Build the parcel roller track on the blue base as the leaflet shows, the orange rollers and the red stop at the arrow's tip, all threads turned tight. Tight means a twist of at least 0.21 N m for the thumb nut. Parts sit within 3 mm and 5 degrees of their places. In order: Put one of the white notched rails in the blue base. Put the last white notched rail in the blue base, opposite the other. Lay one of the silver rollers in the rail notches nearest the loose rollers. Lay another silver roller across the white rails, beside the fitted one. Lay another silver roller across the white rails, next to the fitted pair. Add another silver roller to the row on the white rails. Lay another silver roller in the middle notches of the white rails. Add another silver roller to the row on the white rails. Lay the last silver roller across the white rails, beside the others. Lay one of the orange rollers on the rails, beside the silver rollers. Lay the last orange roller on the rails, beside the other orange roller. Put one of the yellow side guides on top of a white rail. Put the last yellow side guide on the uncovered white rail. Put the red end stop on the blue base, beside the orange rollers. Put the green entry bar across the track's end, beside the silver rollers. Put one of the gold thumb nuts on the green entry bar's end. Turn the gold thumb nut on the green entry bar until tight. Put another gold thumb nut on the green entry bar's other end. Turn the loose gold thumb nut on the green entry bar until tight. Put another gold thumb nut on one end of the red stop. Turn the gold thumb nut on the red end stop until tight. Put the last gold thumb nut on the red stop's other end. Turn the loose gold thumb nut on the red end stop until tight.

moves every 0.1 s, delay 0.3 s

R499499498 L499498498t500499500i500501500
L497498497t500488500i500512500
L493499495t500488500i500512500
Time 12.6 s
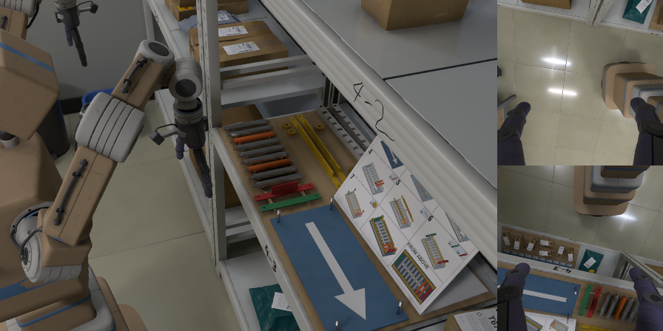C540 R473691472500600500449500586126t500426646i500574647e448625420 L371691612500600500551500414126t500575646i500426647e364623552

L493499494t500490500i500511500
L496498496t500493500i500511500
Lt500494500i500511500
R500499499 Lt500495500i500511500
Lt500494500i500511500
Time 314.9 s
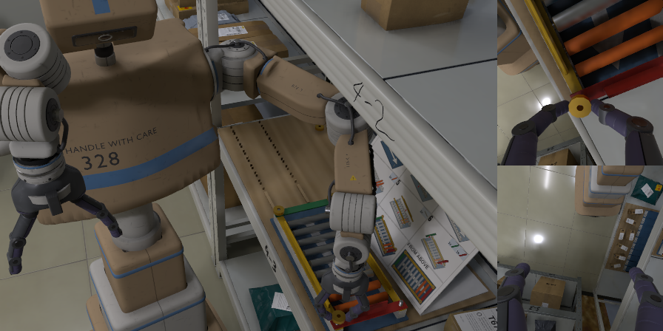C540 R438648378500600500587500549126t500426646i500574647e388583403 L553742415500600500600500495023t500520646i500480646e552649463

hold
L499499501
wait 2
L499499501500522500500
L499499501500544500500
L499499501500554500500
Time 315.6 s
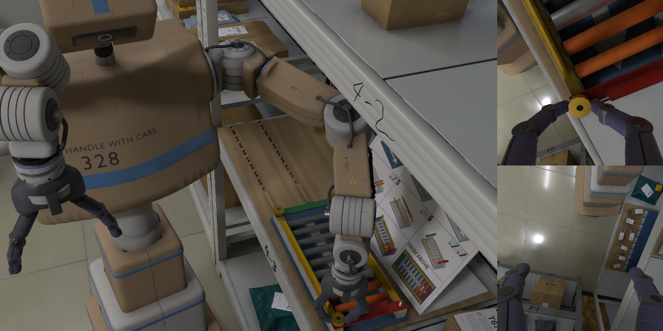C540 R438648378500600500587500549126t500426646i500574647e388583403 L553744415500600500600500495023t500520646i500480646e552650463

L499499501500555500500e495489495
L499499502500555500500
L499499502500555500500
L499499502500556500500e497498499
L499499502499554500500e501501499
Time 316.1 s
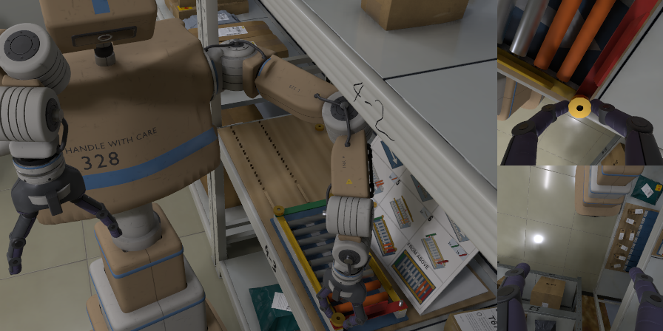C540 R438648378500600500587500549126t500426646i500574647e388583403 L553744415500600500566500425023t500520646i500480646e551645461

L499499501499555500500e501504499
L499499501500555500500e498504498
L499499501500555500500
L499499502500550500500e499502498
L499499502500533499500
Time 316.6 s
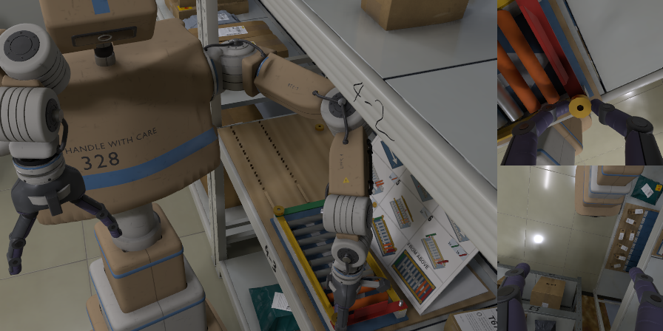C540 R438648378500600500587500549126t500426646i500574647e388583402 L553744415500600500472500404023t500520646i500481646e551644461

hold
L499499501500502500500
hold
hold
L499499502500491500500t500492497i500511496
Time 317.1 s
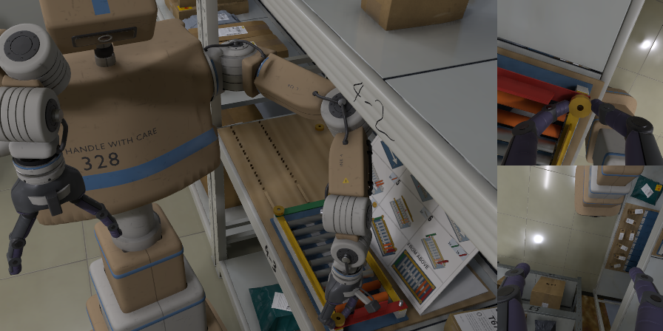C540 R438648378500600500587500549126t500426646i500574647e388583403 L553744415500600500423500436023t500520646i500481646e551644461

L499499502500480500500t500497499i500504499
L499499501500463500500t500501500i500499500
L499499501500448500500t500503500i500497500
L499498501500440500500
L499498501500439500500
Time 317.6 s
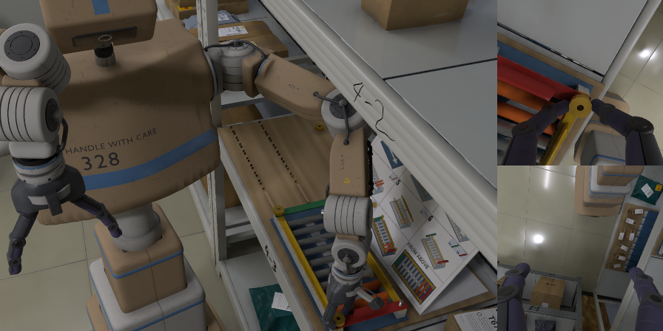C540 R438648378500600500587500549126t500426646i500574647e388583403 L553744415500600500445500416025t500521646i500480646e551645462

L498498501500440500500i500499500
L499498501500439499500
L499498501500439499500i500499500e497505497
L498498501500438500500e497500496
L498497500500438500500
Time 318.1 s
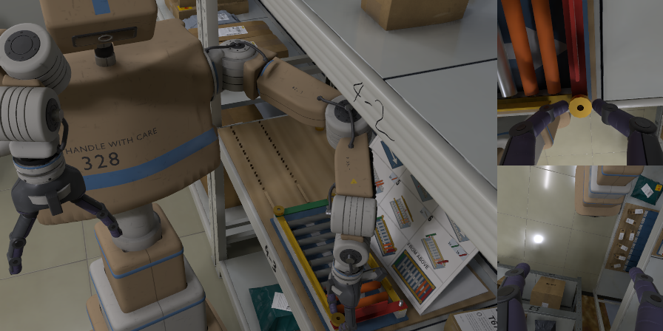C540 R438648378500600500587500549126t500426646i500574647e388583403 L553744415500600500550500413030t500524646i500477646e552651464

L499498501500442500500e498501497
L500498501500464500500
L499498501500486500500
hold
hold
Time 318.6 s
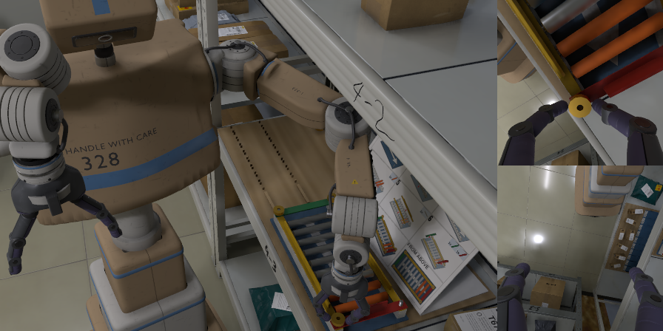C540 R438648378500600500587500549126t500426646i500574647e389584403 L553744415500600500600500493031t500524646i500477646e552651463

L499499502500509500500t500496500i500504500
L499498502500521500500t500494498i500509497
L499498501500538500500t500497500i500504500
L499498501500552500500t500494498i500510497
L499498501500560500500t500486495i500520492
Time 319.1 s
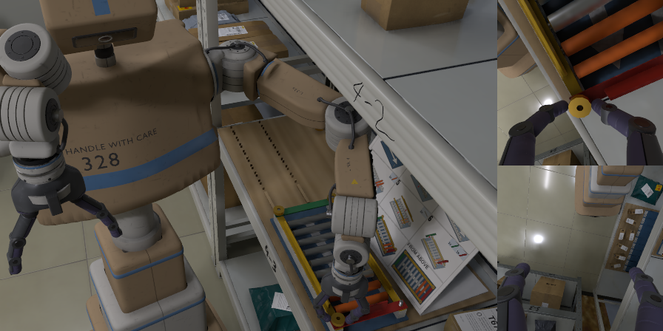C540 R438648378500600500587500549126t500426646i500574647e389584403 L553744415500600501598500482026t500521646i500479646e552651463

L499498501499562500500t500481492i500527488e497487495
L499498501499563500500t500483493i500525489
L498498501500563500500i500524490
L498498501500561499500t500484494i500523491e496494495
L498498501500561500500i500522491e498501498
